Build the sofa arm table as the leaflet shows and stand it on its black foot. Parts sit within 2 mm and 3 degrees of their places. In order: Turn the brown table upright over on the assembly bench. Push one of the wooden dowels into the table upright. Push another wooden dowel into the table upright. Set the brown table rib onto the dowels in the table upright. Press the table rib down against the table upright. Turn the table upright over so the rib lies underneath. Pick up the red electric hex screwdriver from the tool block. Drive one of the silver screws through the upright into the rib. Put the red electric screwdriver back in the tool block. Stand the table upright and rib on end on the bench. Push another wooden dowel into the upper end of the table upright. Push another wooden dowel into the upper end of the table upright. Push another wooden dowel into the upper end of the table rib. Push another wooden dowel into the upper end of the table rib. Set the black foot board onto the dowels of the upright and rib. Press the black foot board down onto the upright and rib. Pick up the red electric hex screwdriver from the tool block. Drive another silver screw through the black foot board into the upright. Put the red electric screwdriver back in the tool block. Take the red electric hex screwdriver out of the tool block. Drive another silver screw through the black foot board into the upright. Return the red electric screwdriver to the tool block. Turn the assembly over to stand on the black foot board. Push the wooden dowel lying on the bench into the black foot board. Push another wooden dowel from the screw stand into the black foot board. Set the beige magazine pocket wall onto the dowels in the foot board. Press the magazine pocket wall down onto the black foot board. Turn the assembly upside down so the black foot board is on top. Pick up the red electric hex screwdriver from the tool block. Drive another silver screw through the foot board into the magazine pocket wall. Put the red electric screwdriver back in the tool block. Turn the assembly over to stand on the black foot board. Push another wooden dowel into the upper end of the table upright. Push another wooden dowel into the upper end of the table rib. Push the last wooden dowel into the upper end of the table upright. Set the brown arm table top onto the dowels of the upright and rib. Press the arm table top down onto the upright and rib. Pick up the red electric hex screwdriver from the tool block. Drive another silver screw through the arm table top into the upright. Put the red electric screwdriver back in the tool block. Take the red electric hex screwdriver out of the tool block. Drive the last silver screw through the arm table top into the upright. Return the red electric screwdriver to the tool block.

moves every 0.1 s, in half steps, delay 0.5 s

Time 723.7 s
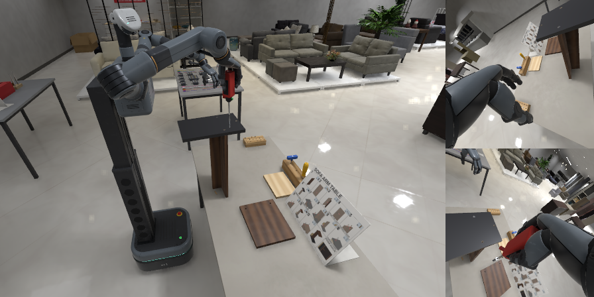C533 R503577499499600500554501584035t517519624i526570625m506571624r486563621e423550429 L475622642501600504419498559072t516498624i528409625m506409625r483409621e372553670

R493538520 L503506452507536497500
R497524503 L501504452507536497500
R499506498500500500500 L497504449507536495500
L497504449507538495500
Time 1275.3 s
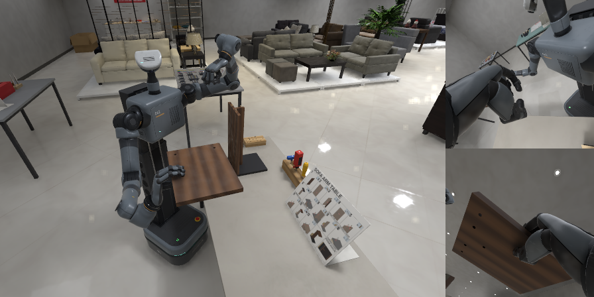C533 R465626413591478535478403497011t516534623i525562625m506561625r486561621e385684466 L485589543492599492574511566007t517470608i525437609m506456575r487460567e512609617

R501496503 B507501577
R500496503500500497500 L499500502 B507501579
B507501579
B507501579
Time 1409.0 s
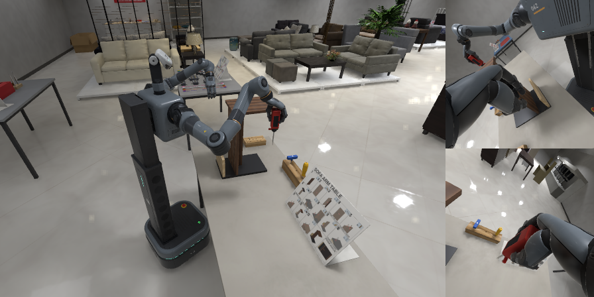C533 R567633531500600500600500501035t517522623i526574624m506574625r486566621e493632469 L473643647503599488478512597010t517466623i525440624m506440625r486439620e390635683

R498494500e498492500 L498498500e500496500
R498488500e498484500 L498490500e500488500
R500478502e500476500 L498480500e500478500
R500466500e502466500 L498468500e500468500
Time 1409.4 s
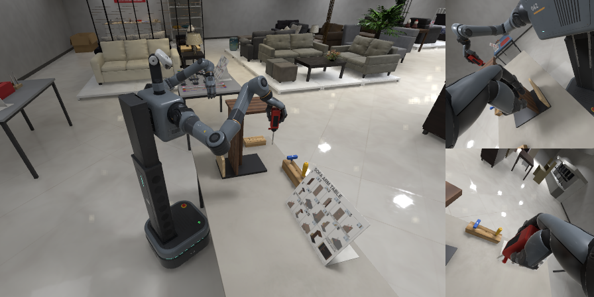C533 R567632531500600500600500501035t517522623i526574624m506574625r486566621e493632469 L473643647503599488478512597010t517466623i525440624m506440625r486439620e390635683

R498454500e502460502 L498458500e502462500
R498446500e504454503 L498448502e504456501
R498454500e504460503 L498456502e502462500
R498464502e502464500 L500466500e500466500
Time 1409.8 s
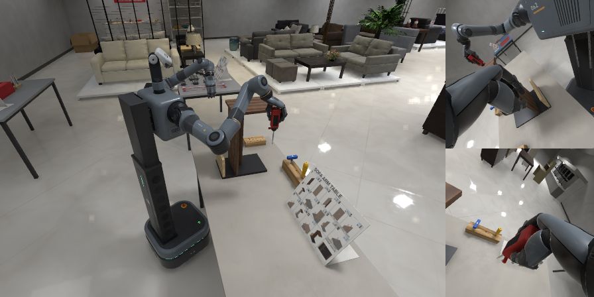C533 R567631531500600500600500501035t517522623i526574624m506574625r486566621e493630469 L473642647503599488478512597010t517466623i525440624m506440625r486439620e390634683

R498466502e500466500 L500470500e500468500
R498464500e502466500 L500466500e500468500
R498466500e500468500 L498468500e500470500
R498468500e500468500 L498470500e500470500
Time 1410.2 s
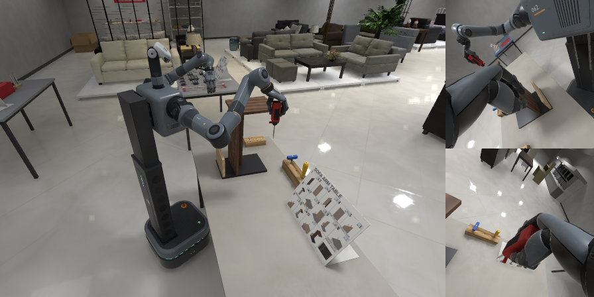C533 R567621531500600500600500501035t517522623i526574624m506574625r486566621e494622469 L472632647503599488478512597010t517466623i525440624m506440625r486439620e390626684

R498470500e500470500 L498472502e500470500
R498466500e502468502 L500468502e500470500
R500466502e502468500 L500468500e498468500
R500462502e502464500 L498464500e500464500
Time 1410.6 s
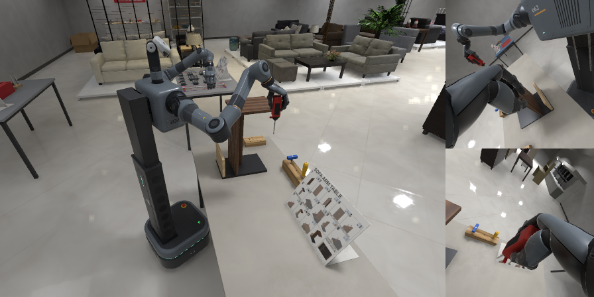C533 R567614531500600500600500501035t517522623i526574624m506574625r486566621e494615469 L473625647503599488478512597010t517466623i525440624m506440625r486439620e390619684

R498464500e500466500 L498468500e500468500
R498464500e500466500 L498466500e500468500
R498464500e500466500 L498466500e500468500
R498468500e500468500 L498470500e500468500
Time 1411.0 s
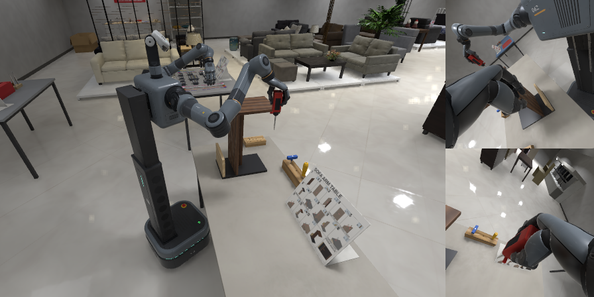C533 R567606531500600500600500501035t517522623i526574624m506574625r486566621e494606469 L473617647503599488478512597010t517466623i525440624m506440625r486439620e390610684

R498468500e500468500 L498472500e500470500
R498468500e500470500 L500470502e500472500
R498470500e502470500 L500470502e502472498
R500464502e502464502 L498466500e500466500
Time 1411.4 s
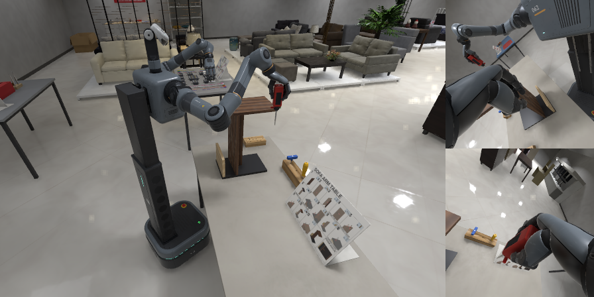C533 R567600531500600500600500501035t517522623i526574624m506574625r486566621e494601469 L473611647503599488478512597010t517466623i525440624m506440625r486439620e390605684

R500460502e502462500 L498464500e498464500
R498462500e500464500 L498466500e498464500
R496472499e496468497 L498474500e496466499
R498482500e496480497 L498486500e498478500
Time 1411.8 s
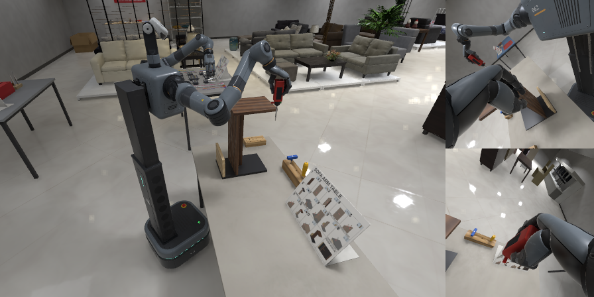C533 R567593531500600500600500501035t517522623i526574624m506574625r486566621e494594469 L473604647503599488478512597010t517466623i525440624m506440625r486439620e390598684

hold
hold
L500496502
hold
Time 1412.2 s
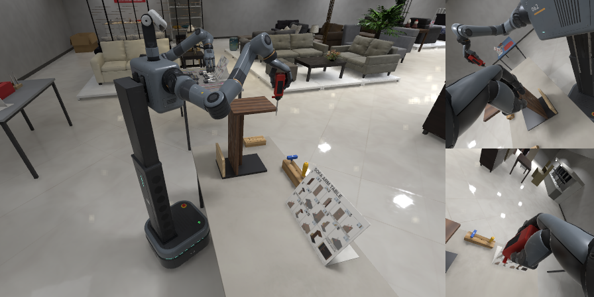C533 R567586531500600500600500501035t517522623i526574624m506574625r486566621e494586469 L473597647503599488478512597010t517466623i525440624m506440625r486439620e390590683

hold
B500500501
B499500506
B498500515
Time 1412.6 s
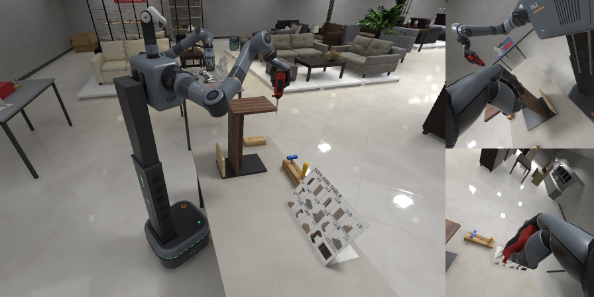C533 R567585531500600500600500501035t517522623i526574624m506574625r486566621e493584469 L473596647503599488478512597010t517466623i525440624m506440625r486439620e390588683

B498500525
R497496503 L495500503 B497500533
B496500541
R495496505 B496500548
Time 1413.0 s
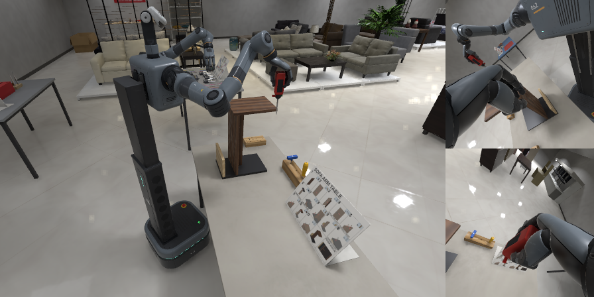C533 R567585531500600500600500502035t517522623i526574624m506574625r486566621e493584469 L472596647503599488478512597010t517466623i525440624m506440625r486439620e390588683

R495496503 B495500554
B494500560
R498496499 L496498499 B493500566
B493500571
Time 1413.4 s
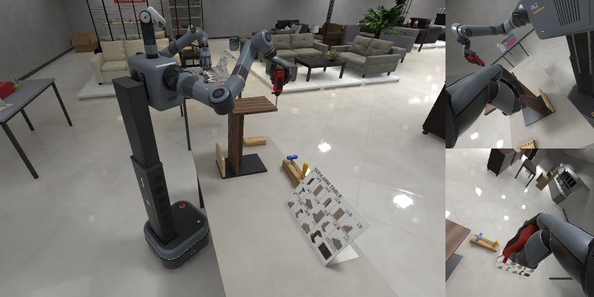C533 R568585543500600500600500509035t517522623i526574624m506574625r486566621e498584474 L464596652503599489471512595010t517466623i525440624m506440625r486439620e381588682

B493499574
R496496502 B492499579
L497500501 B492499582
B492499582
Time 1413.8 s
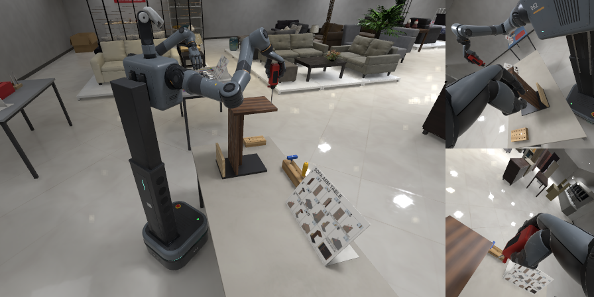C533 R565585576500600500596500529035t517522623i526574624m506574625r486566621e511584495 L442596661506599489452512587010t517466623i525440624m506440625r486439620e352588673

B492499582
B492499581
B492499579
B492499577
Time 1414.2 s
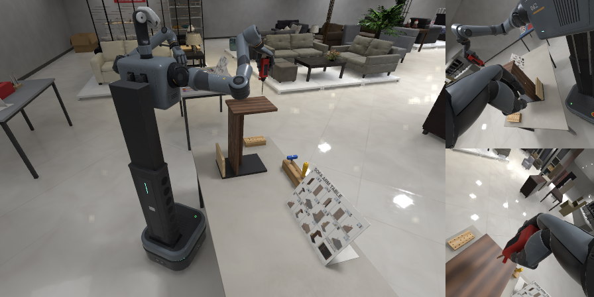C533 R556585607500600500588500548035t517522623i526574624m506574625r486566621e518583514 L418596666508599491436512576010t517466623i525440624m506440625r486439620e331588662

B493499574
B493499570
B494499566
R501498497 B494499559
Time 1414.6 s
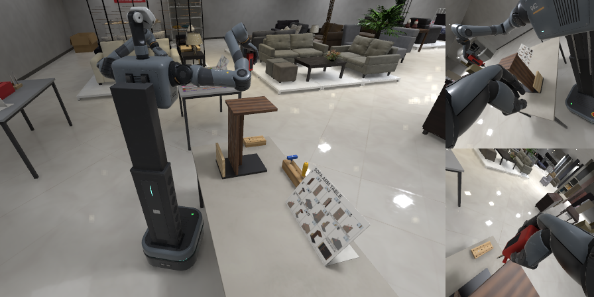C533 R535585642500600500573500568035t517522623i526574624m506574625r486566621e523583543 L387596665510599493419512557010t517466623i525440624m506440625r486439620e304588639

B495500552
B495500546
R503496497 B496500539
L502500499 B497500531
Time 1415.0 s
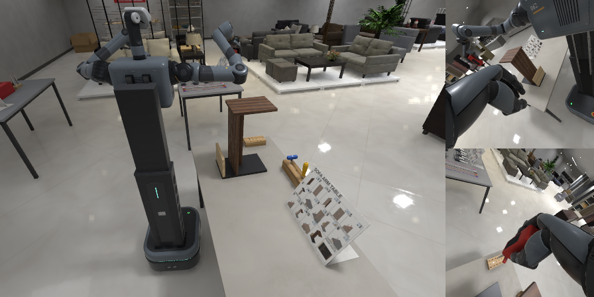C533 R510585668500600500556500583035t517522623i526574624m506574625r486566621e520583569 L361596657511599495408512538010t517466623i525440624m506440625r486439620e286588613

R501498498 L502500500 B498500522
L502500502 B499500514
R504498499 B500500506
B506500502
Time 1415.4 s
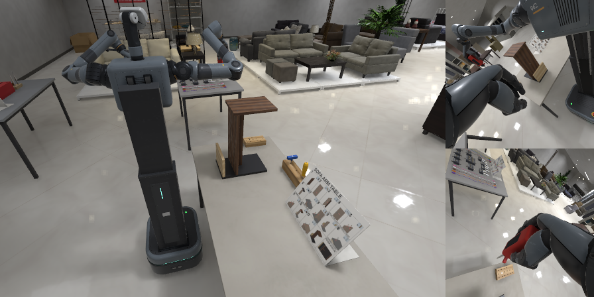C533 R488585683500600500541500591035t517522623i526574624m506574625r486566621e513583590 L343596647512599497403512522010t517466623i525440624m506440625r486439620e275588588

L502498500 B516500500
B527500500
B538500501
B548500502
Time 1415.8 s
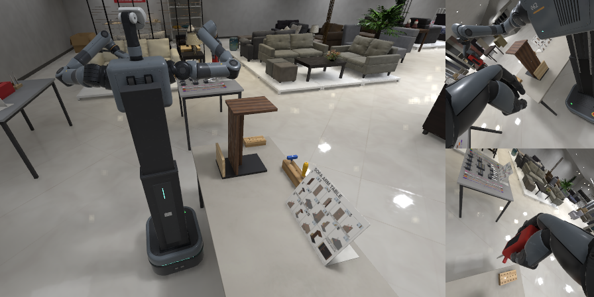C533 R482585687500600500537500593035t517522623i526574624m506574625r486566621e511584595 L338596644512599498402512517010t517466623i525440624m506440625r486439620e273588582

B554500502
R495500507 B558500501
B560500501
B560500501
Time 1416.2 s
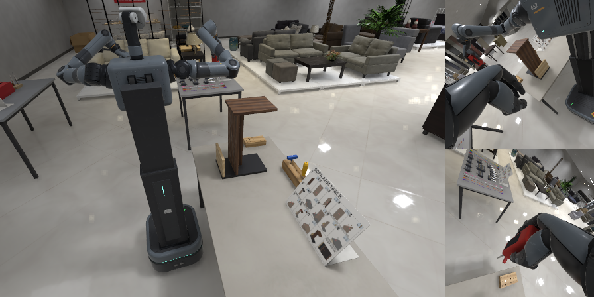C533 R481584693499600501537499593035t517522623i526574624m506573625r486566621e509584601 L337595651512599499402512517010t517466623i525440624m506440625r486439620e271588588

B556500500
B551500500
B545500500
B534500500
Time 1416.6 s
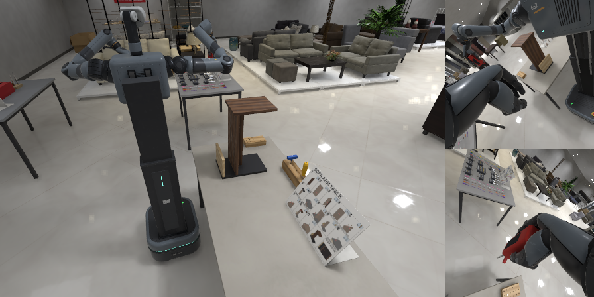C533 R472585719500600500537500593035t517522623i526574624m506574625r486566621e502584623 L328596676512599498402512517010t517466623i525440624m506440625r486439620e264588610

B523500500
B511500500
hold
hold
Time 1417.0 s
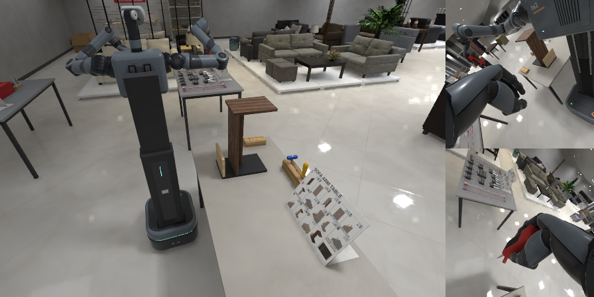C533 R464585742500600500537500593035t517522623i526574624m506574625r486566621e494584647 L321596699512599498402512517010t517466623i525440624m506440625r486439620e256588633

hold
hold
hold
hold
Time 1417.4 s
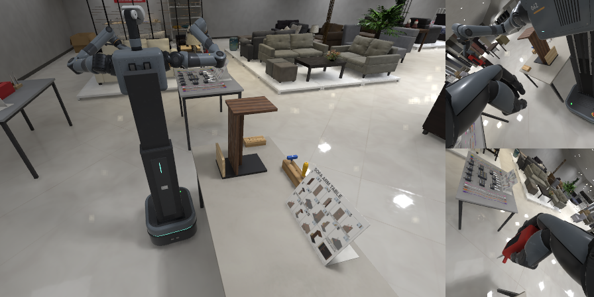C533 R461585751500600500537500593035t517522623i526574624m506574625r486566621e491584658 L317596708512599497402512517010t517466623i525440624m506440625r486439620e253588643

hold
hold
hold
E489500
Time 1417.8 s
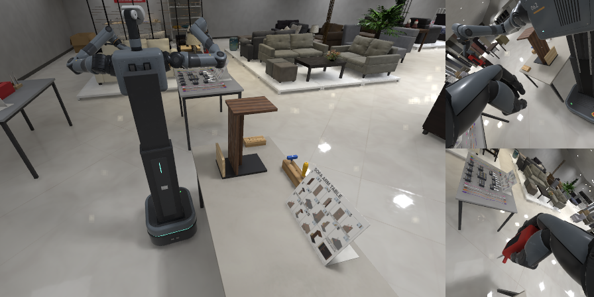C533 R462585749500600500537500593035t517522623i526574624m506574625r486566621e491584657 L318596706512599498402512517010t517466623i525440624m506440625r486439620e253588643

E465500
Rm500481493 E431499
E399499
E375499
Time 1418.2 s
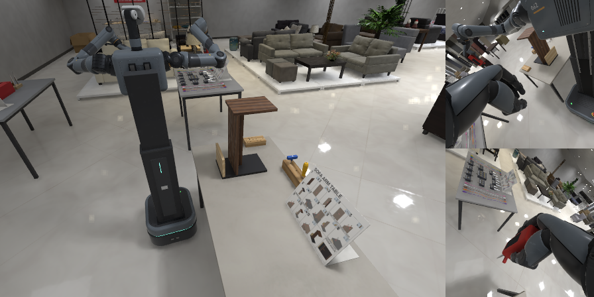C533 R462585749500600500537500593035t517522623i526574624m506574625r486566621e491584657 L318596706512599498402512517010t517466623i525440624m506440625r486439620e253588643

E365499
E368499
E386499
E416499
